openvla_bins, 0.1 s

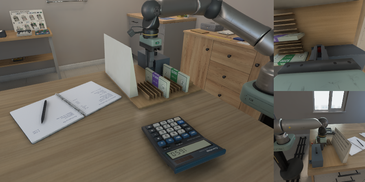R 58 -124 808, 1 88 48, -46 -43 78, 12. Base. Camera 350, -1 -87 -49

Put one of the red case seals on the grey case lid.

128 128 128 128 128 128 61 128 128 128
